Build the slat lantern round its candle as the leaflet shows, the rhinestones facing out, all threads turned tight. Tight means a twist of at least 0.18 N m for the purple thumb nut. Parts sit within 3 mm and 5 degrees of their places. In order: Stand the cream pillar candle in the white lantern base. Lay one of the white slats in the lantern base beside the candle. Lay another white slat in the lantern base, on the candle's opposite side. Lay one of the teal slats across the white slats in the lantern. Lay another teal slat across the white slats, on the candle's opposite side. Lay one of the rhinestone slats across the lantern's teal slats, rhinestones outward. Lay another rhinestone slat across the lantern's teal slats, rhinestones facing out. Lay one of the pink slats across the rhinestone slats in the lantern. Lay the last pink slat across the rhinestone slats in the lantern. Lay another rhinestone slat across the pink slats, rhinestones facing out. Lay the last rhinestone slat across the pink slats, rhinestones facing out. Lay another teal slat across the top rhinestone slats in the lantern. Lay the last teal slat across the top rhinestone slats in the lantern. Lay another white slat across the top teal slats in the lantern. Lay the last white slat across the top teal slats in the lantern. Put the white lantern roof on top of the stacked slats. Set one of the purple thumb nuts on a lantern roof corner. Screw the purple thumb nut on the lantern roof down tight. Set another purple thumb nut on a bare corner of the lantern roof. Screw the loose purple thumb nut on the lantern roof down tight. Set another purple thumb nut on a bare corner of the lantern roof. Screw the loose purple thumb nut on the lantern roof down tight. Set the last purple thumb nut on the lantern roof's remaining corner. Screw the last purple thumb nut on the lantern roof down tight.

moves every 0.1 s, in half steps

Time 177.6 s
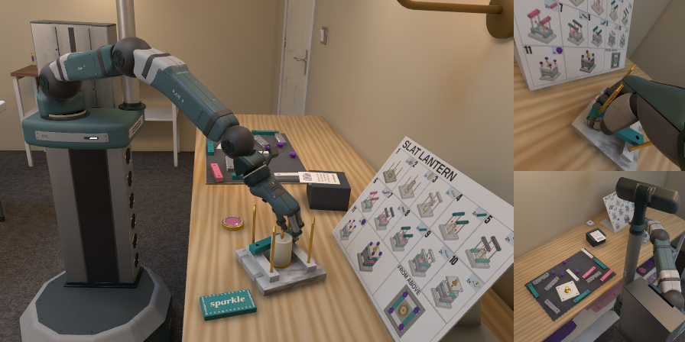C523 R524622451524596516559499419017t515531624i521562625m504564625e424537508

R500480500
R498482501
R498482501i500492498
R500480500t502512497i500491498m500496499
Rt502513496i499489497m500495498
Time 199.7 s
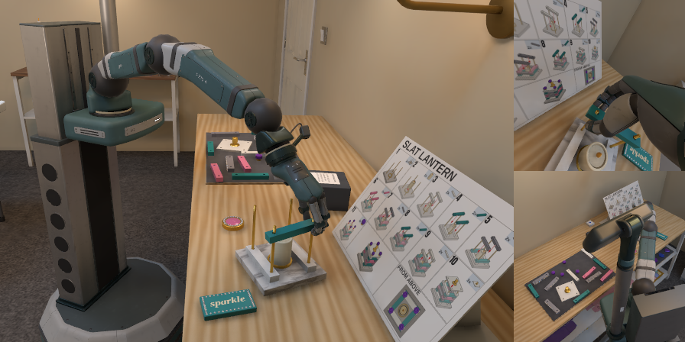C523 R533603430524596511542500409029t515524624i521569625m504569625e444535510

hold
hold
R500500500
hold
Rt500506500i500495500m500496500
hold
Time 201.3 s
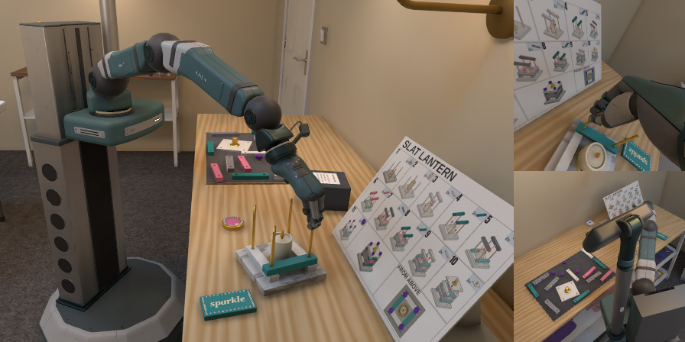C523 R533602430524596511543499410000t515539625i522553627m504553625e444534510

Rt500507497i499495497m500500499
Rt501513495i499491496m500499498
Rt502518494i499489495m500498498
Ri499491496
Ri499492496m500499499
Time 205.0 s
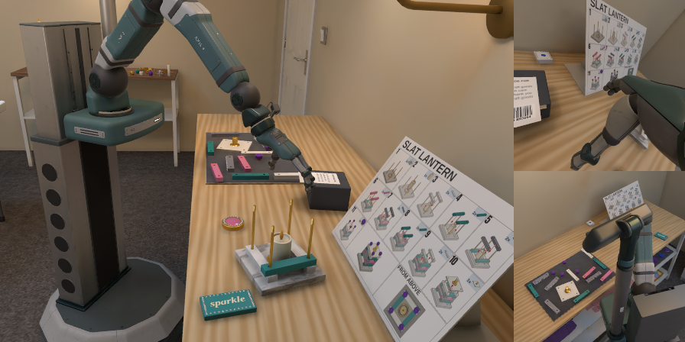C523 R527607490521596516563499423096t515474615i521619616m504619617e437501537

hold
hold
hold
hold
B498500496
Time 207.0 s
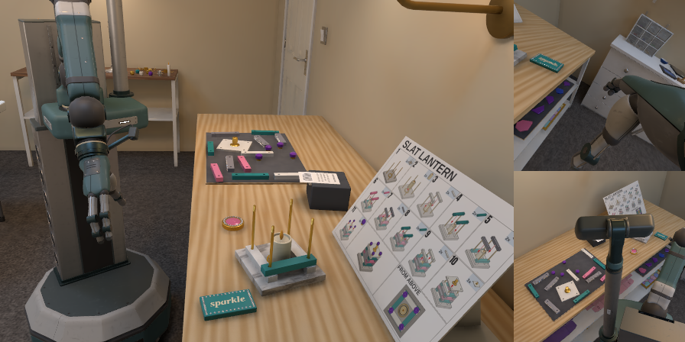C523 R425610433526597501506499400096t515474615i521619616m504619617e381502523

R498498501 B473502419
B474502421
B475502426
B476502431
B478502437
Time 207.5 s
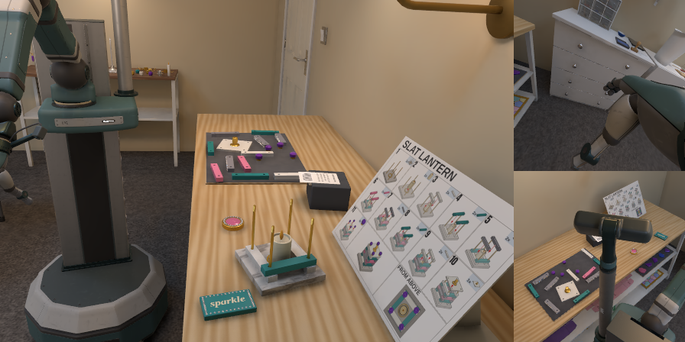C523 R370610431525597493477499403096t515474615i521619616m504619617e354502530

R502500499 B480502442
B483502450
B486501458
R500500500 B488501465
B490501472
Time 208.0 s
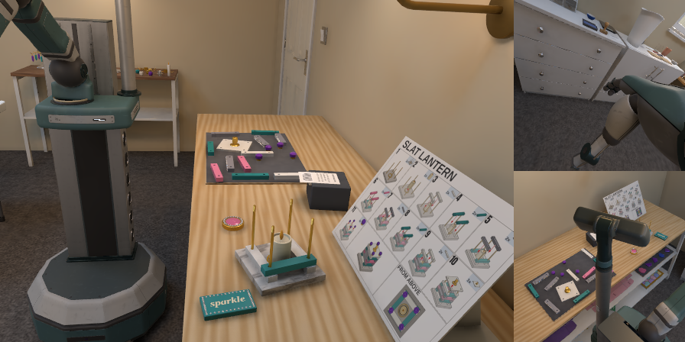C523 R337610438524597489460499409096t515474615i521619616m504619617e338502538

R500500500 B493501481
R503500500 B497501491
B502501497
B508501499
B517501499
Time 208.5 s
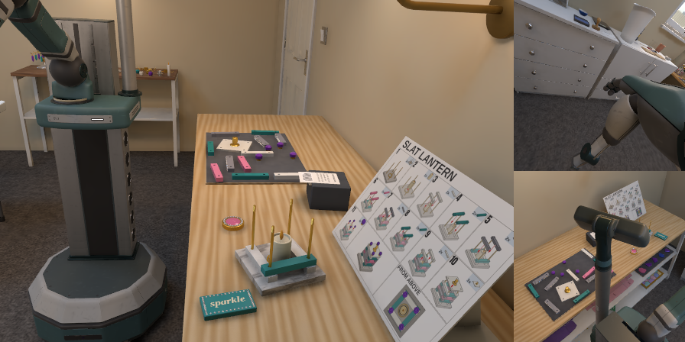C523 R331609439523596488457499410096t515474615i521619616m504619617e336502538

B526501498
B535501496
B542500494
B549500494
B555500496
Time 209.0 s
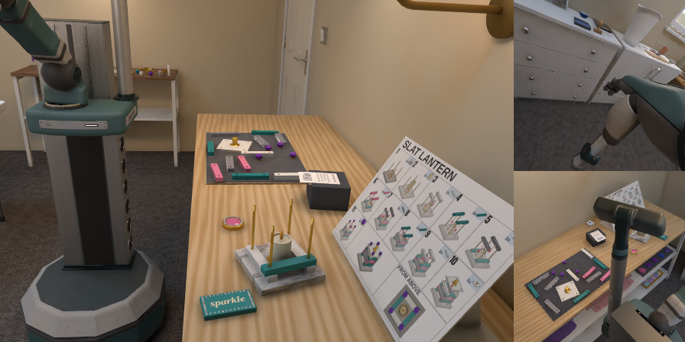C523 R333610419523596488457499410096t515474615i521619616m504619617e338502519

B561500497
B565500497
B568500497
B569499497
B570499497
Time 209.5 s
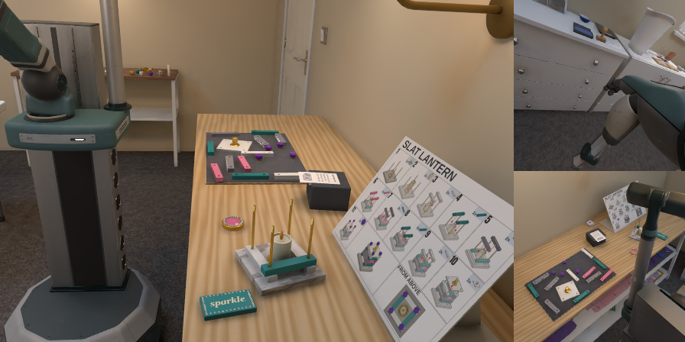C523 R336610384523596488457499410096t515474615i521619616m504619617e341502484

B570499499
B568499500
B565499500
B561499500
B556500501
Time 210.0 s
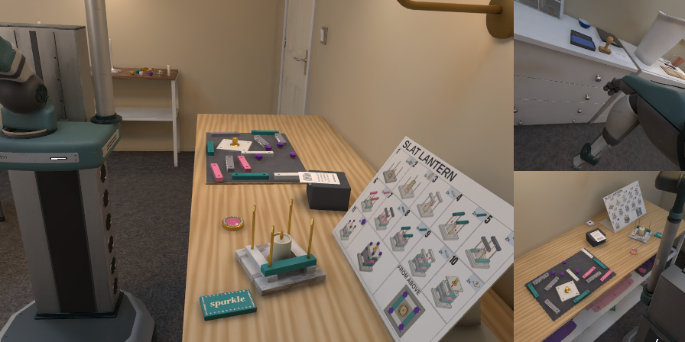C523 R338610348523596488456499410096t515474615i521619616m504619617e343502448

B550500502
B544500501
B536500500
B528500500
B519500500
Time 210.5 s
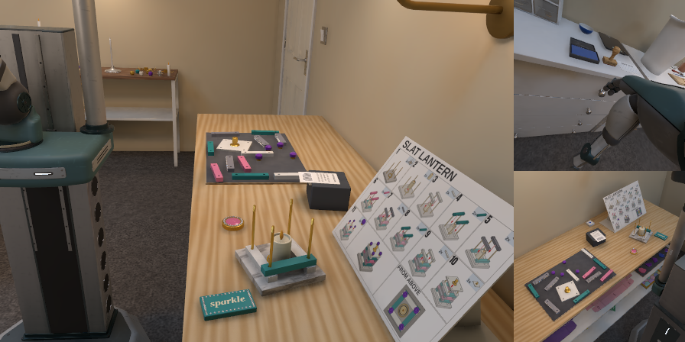C523 R340610325523597488456499410096t515474615i521619616m504620617e345502425

B510500500
B503500503
B502500509
B504500519
B507500528
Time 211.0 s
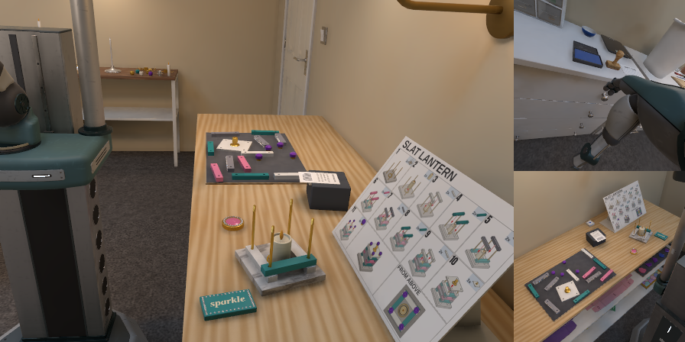C523 R345610322524596488459499409096t515474615i521619616m504620617e347502422

R502502499 B510500537
R503500500 B513500544
B515500552
R502500499 B516500559
R500500500500500500500 B518501565
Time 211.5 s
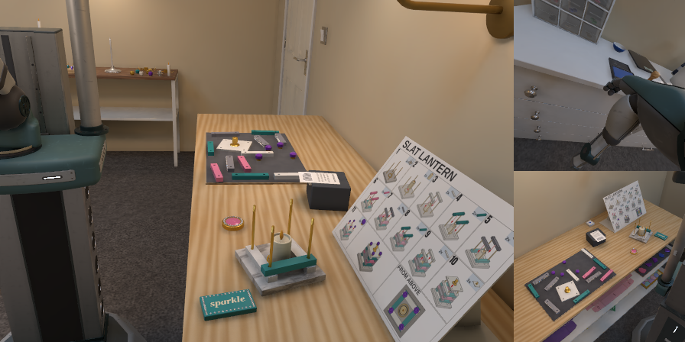C523 R377610317525596493475499403096t515474615i521619616m504620617e362502415

R501500502 B520501570
B521501574
R502500499 B521501578
B522501581
B523502582
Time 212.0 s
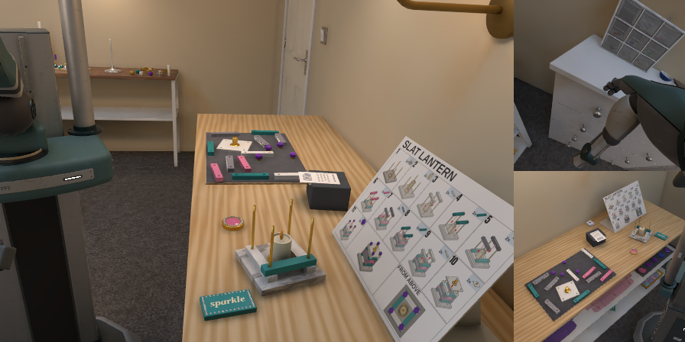C523 R429610320526596500503499400096t515474615i521619616m504620617e387502410

B523502583
B523502581
B522502578
B521501576
B520501571
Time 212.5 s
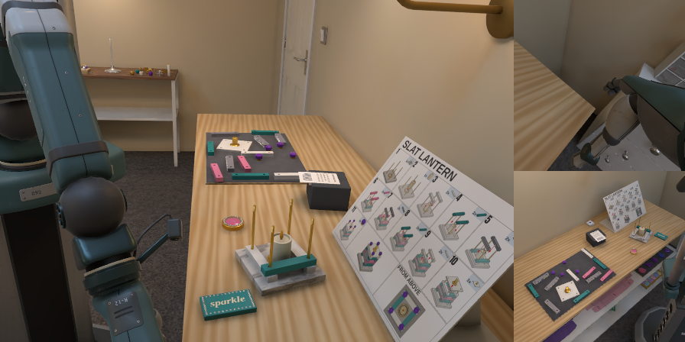C523 R481610339525596508533499406096t515474615i521619616m504620617e414502413

B519501567
B518501562
B516501555
B513501547
R497498500 B510501538
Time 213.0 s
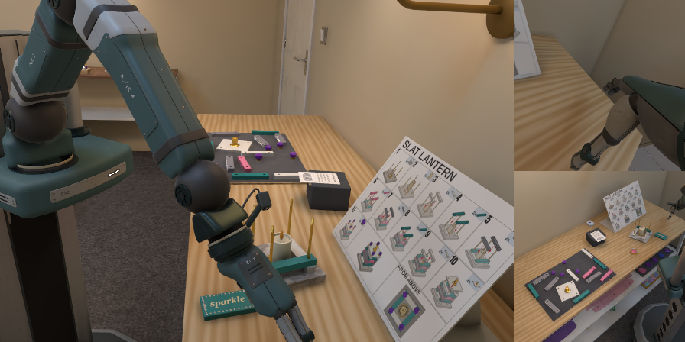C523 R515610363523596513553499415096t515474615i521619616m504620617e433502420

R497498500 B508500530
B506500521
B504500512
R499500498
hold
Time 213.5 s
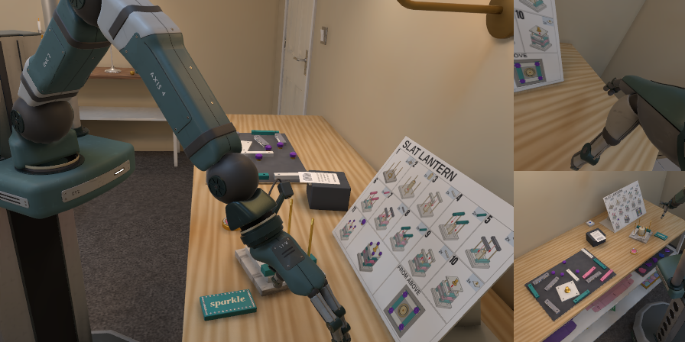C523 R524610372522596515559499419096t515474615i521619616m504620617e438502423

hold
hold
R500470500
R505440507500498500500
R522434538497488502500
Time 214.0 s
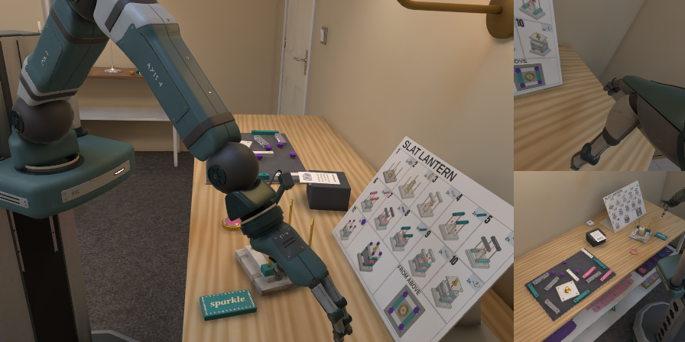C523 R524603372522596515559499419096t515474615i521619616m504620617e436499425

R544446572495476503500
R558470596492470503500
R563488610490466503500
R560498619490464503500
R558502626491464504500
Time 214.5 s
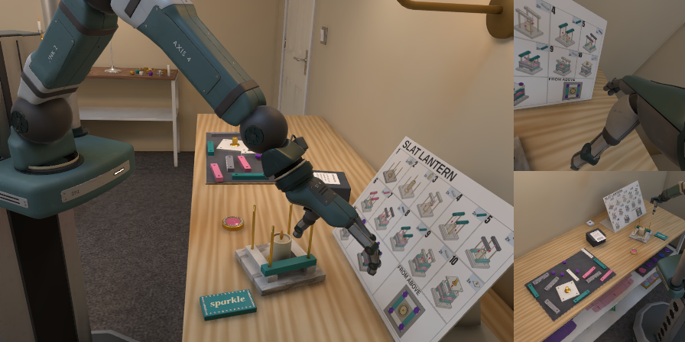C523 R538596397515598512579495439096t515474615i521619616m504620617e439497435

R550502629492464503500
R546500630491464501500
R541498633490464500500
R535500635490464500500
R527500638490464500500
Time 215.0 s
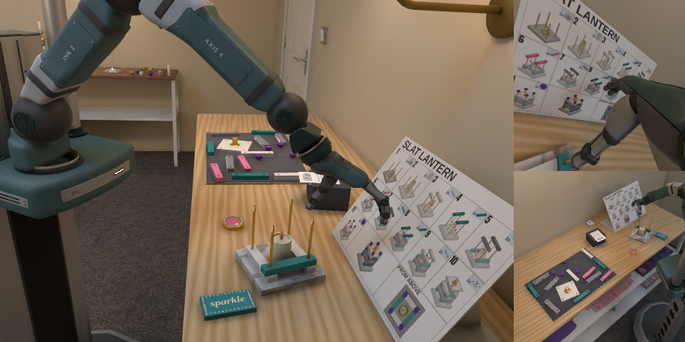C523 R549596431510599507595493470096t515474615i521619616m504620617e443498447

R520500638490464500500
R515500639492466499500
R511500640492466499500
R502500641492464499500
R495500641490464497500
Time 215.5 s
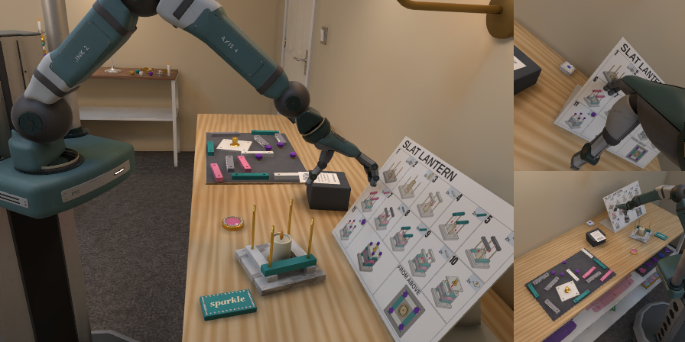C523 R553596467509600500600491503096t515474615i521619616m504620617e445498460

R489500640490464497500
R484500639490464497500
R477500639490464497500
R471500639490464497500
R464500636492464496500
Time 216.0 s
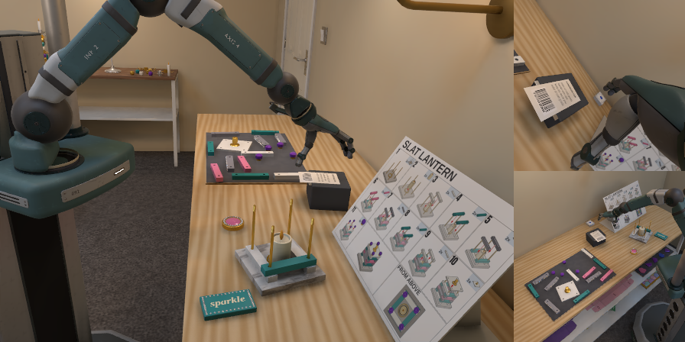C523 R548596504513599494592490538096t515474615i521619616m504620617e444499473

R459500635492464496500
R452498632491464494500
R446498632491464494500
R440500629494466495500
R433500626494466495500
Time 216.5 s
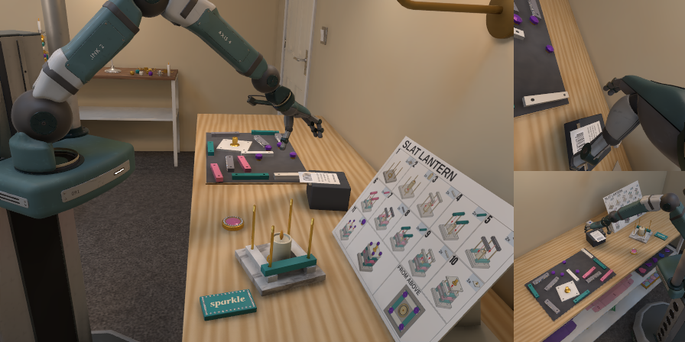C523 R535596538521597491574490567096t515474615i521619616m504620617e440500485

R428500623493464493500
R423500619493464493500
R418502615493466493500
R414502613494466492500
R407500608494464492500
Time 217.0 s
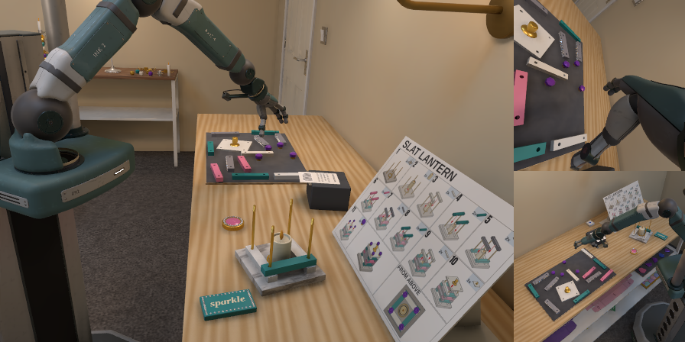C523 R515596569530595492547492588096t515474615i521619616m504620617e433500497

R402500604494464492500
R399500599494466492500
R395500594494466492500
R390500591496466491500
R387500586496466491500
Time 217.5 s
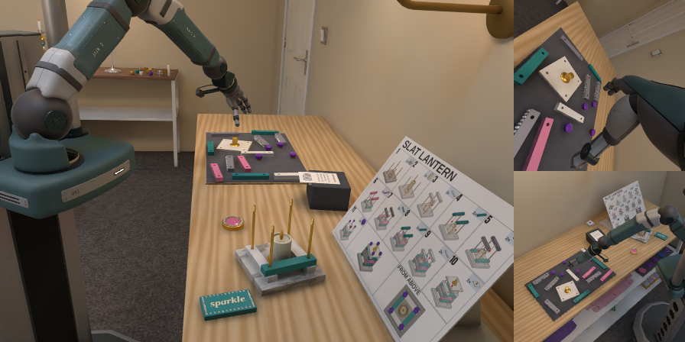C523 R489596595540592498516495599096t515474615i521619616m504620617e423501506

R382504579496466491500
R385512572496466491500
R405544556497474492500
R433576538499482496500
R465590520
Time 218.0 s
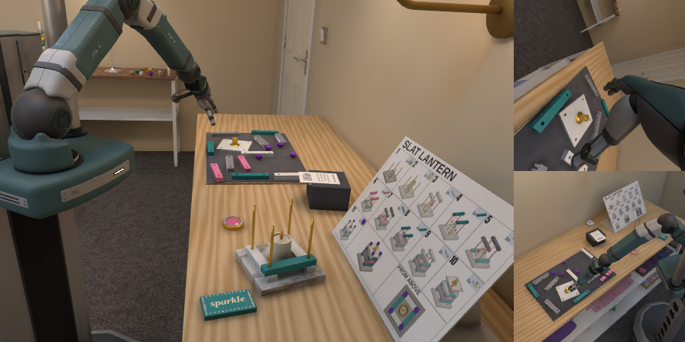C523 R464605612546588507489498599096t515474615i521619616m504620617e416506516

R486588508
R496574501
R497556500
R497530500
hold
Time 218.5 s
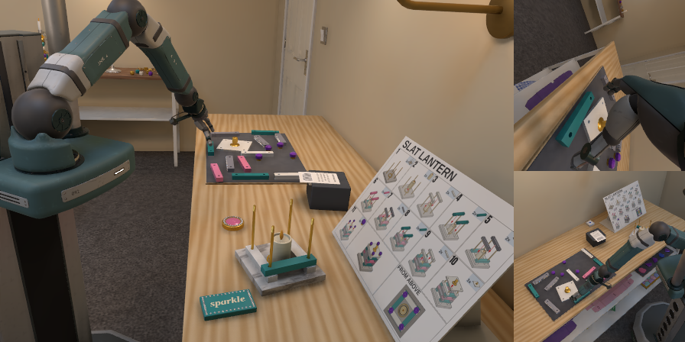C523 R462623613546588508488498599096t515474615i521619616m504620617e418514522

R499500498
hold
R500504500
R500522500499498498500
R500540500
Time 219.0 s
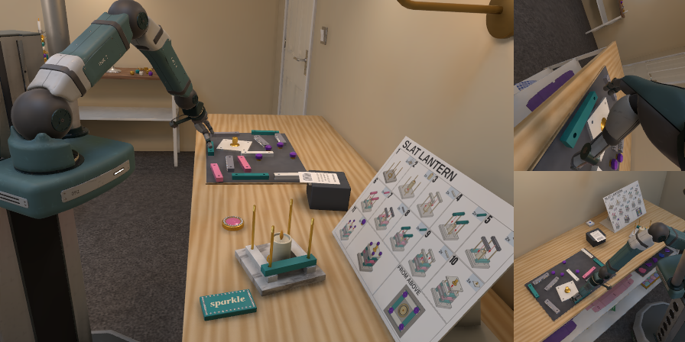C523 R462626613546588507487498599096t515474615i521619616m504620617e418516523

R501542502
R500534500
R499518498
hold
R500500500
hold
Rt500502501i500495503m500495503
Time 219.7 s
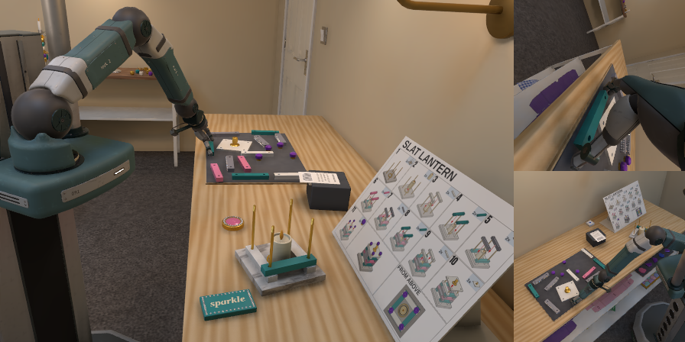C523 R462632613547588508487498599096t515474615i521619616m504620617e419520526

Rt500505503
Ri500496503m500495503
Rt500504502i500497503m500495503
Rt500501501i500498502m500495503
Rt500497498i501501499m500495503
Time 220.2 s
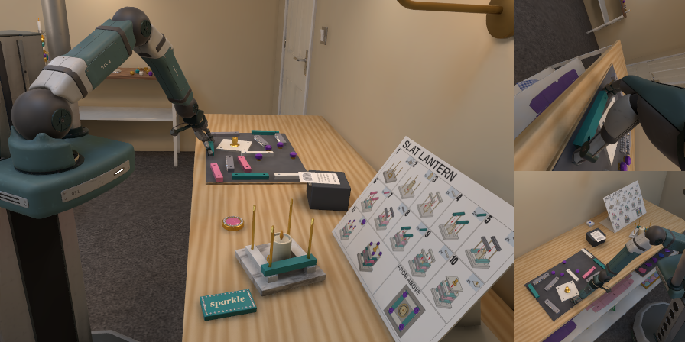C523 R462632613547588508487498599096t515478618i521615620m504612622e419520526

Rt500501500i501496501m500501499
Rt500507503i500494503m500501499
Rt500508503i500494503
Rm500498500
Rt500506502i500494502m500497501
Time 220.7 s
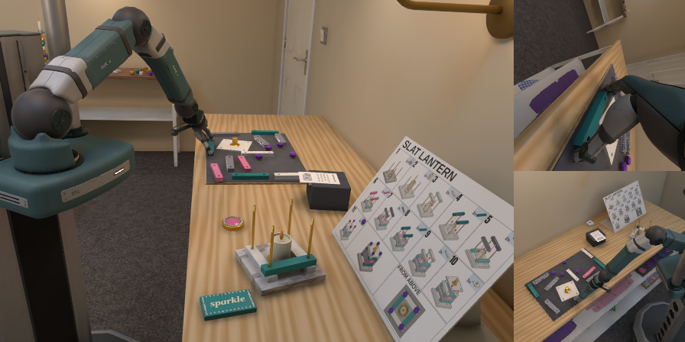C523 R462632613547588508487498599096t515480618i521613620m504612622e419520526

hold
Ri500493503
R502496499m501496501
R510476493500502500500
R522454482500504500500t499504502i499498501m501493502
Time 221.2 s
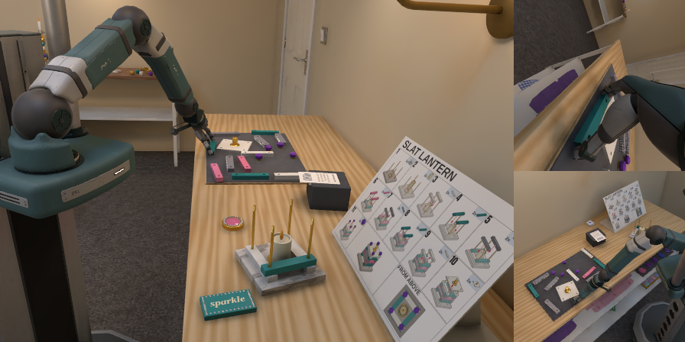C523 R462631613547588507487498599096t516482619i522608623m503613622e419519525

R549450458500510500500
R576462434500516500500
R590472416500520500500
R595476406500522500500t500505501i499501500
R593478399500524500500
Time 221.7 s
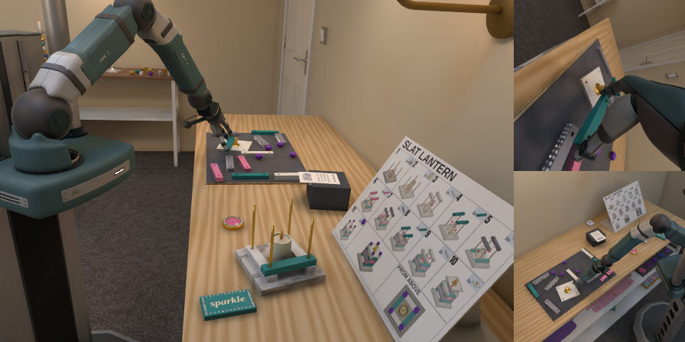C523 R481620595547588501503498600096t515482620i522608623m503613622e426509514

R591478393500524500500
R586478390500524500500i499499500m501494502
R581478386498524501500
R575478381498524501500
R569478377500524500500t498503501m501492502
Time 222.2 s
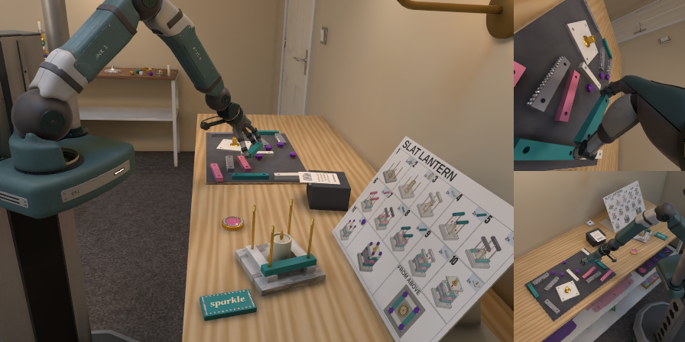C523 R503614565546588490525498597096t516484620i521608623m503614623e432502500

R566476375500524500500
R559476372500524500500
R552476370500526500500
R545476367498526501500
R539476365497526500500
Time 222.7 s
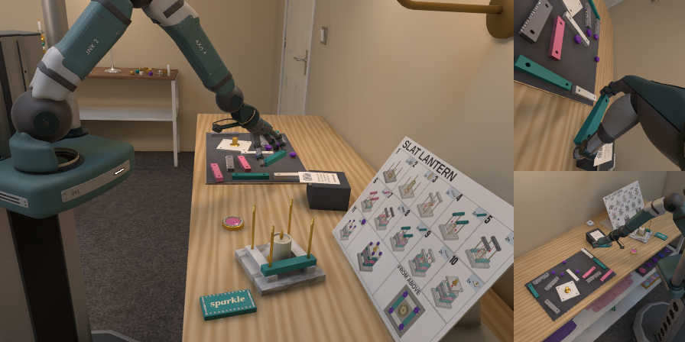C523 R517608531542589480547498588096t515483620i521608623m503614623e434495485

R532476362499526498500
R523474361500526500500
R518474360498526501500
R510474358498528501500
R502474358500528500500
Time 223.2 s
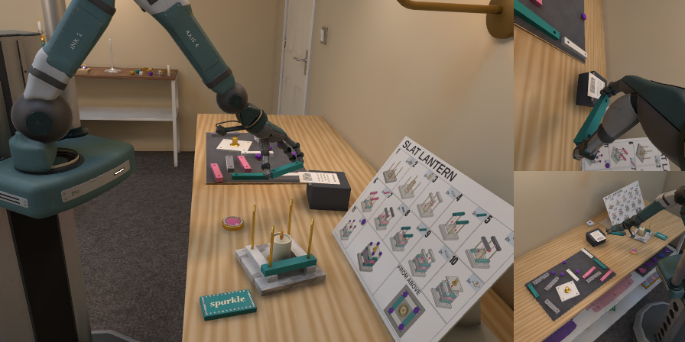C523 R522602495535589470567498574096t515483620i521608623m503614623e430488470

R493474360499528498500
R486474360498528501500
R479474367498526501500
R475478378498526501500
R476482394498522501500
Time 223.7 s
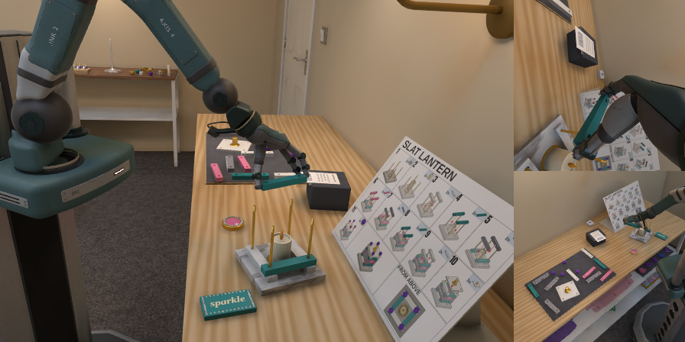C523 R517595461527589462583498555096t515483620i521608623m503614623e420483459

R479490412498518501500
R482506437499514498500
R489520461499508498500
R496516481
R499506491498502501500
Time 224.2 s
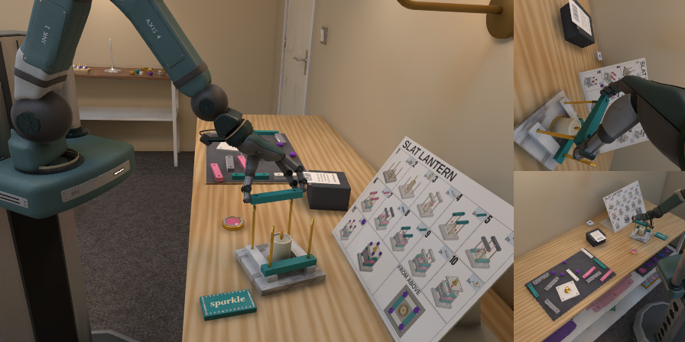C523 R513596447523588459589498546096t515483620i521608623m503614623e419482456

hold
Rt498503500m502493501
hold
R500498500500500500500
R501490494500502500500
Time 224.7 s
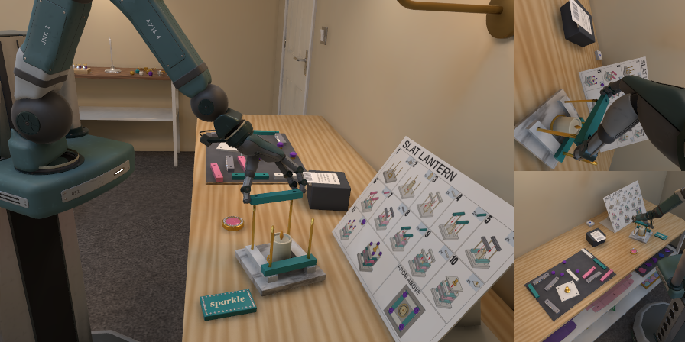C523 R513596446522588459589499546096t515483620i521608623m504614623e419482456

R504472485
R508474460499508498500
R511498426497514500500
R513516397497520500500
R513518380497522500500
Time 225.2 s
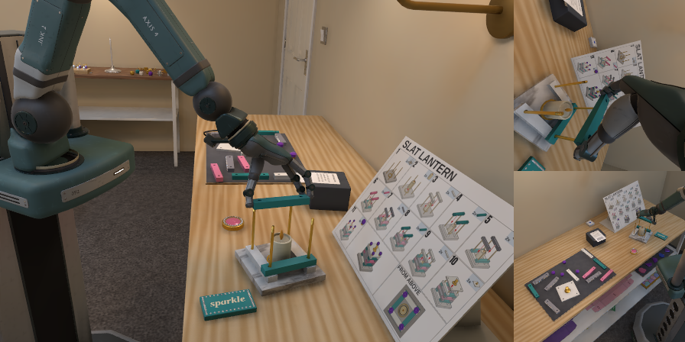C523 R515594432519588456593499537096t515483620i521608623m504614623e420483452

R504512372496524498500
R496506367496524498500
R491502367494524499500
R484500367496522501500
R476498367496524501500
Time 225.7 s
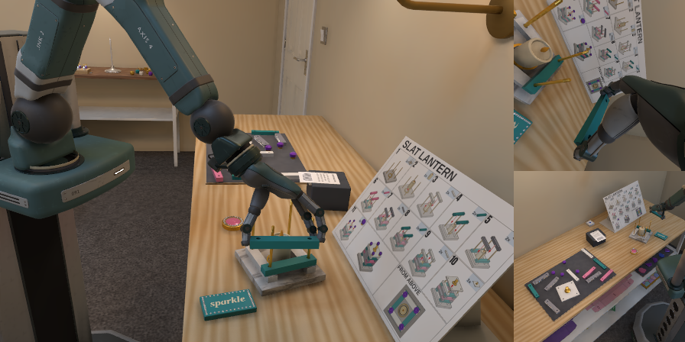C523 R514596398509586450599499516096t515483620i521608623m504614623e425487442

R470500369494524499500
R466508372494522499500t500503501m500492502
R461526380496520501500
R467554406496516501500
R478588445497510500500
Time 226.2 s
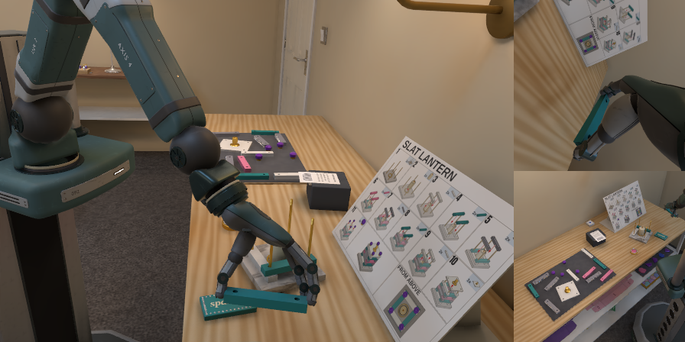C523 R507600369500585447600499498096t515483620i521608623m503614623e428492429

R488606477
R494602492
R498588497
R499574498
R500558500
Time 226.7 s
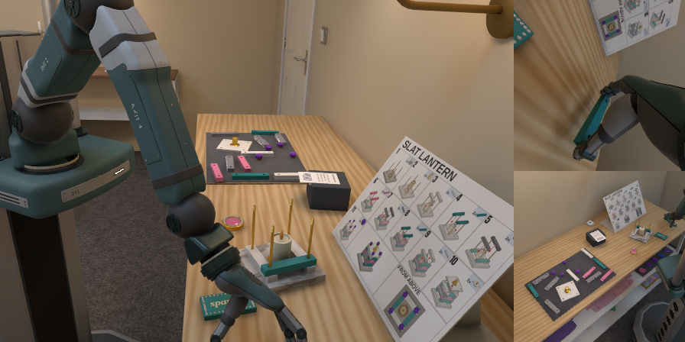C523 R504627363498584447600499495096t515483620i521608623m503614623e440506418

R500542503
R501526502
hold
R500502500
Rt498503501
hold
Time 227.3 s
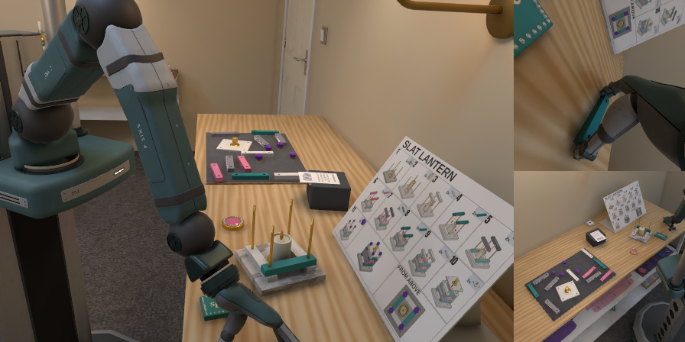C523 R504633364498584446600499495096t515483620i521608623m503614623e442510416

hold
hold
R501500502
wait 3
Rt499502500m501496501
Rt501500500m500500501
Rt500498499i500502499m500502499
Rt499496498i500505497m500504497
